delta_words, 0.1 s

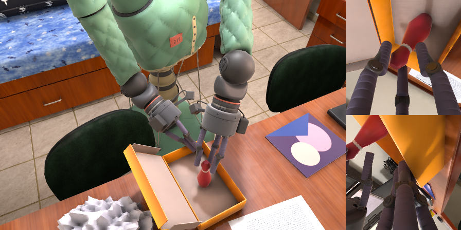R 41 628 432, 69 46 -56, -36 89 29, 2. L 67 588 353, -26 82 -51, 42 57 70, 36. Camera 682, -2 75 66, 100 3 0

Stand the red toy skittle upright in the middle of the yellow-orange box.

R down 2 away 2 tipaway 0 close 2 L down 2 tipaway 0 open 18
